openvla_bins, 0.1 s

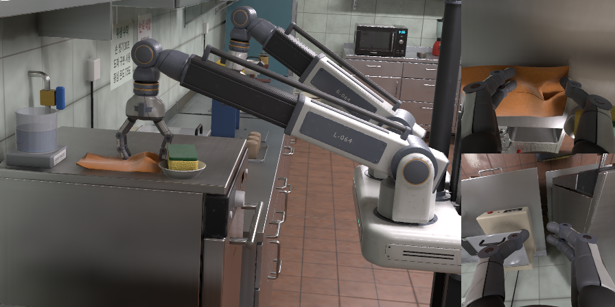R -2 -160 2114, -16 95 27, -20 23 -95, 28, tips 0 -23 146, 12 22 147, -12 22 147. L -208 2 1720, -6 97 25, 99 9 -11, 71, tips 0 44 145, 12 -43 147, -12 -43 147. Camera 1632, 4 -97 -25

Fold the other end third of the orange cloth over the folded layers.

128 128 128 128 128 128 56 128 128 128 128 128 128 128 128 128 127 131 115 128 128 128 142 128 128 128 128 128 128 128 128 128
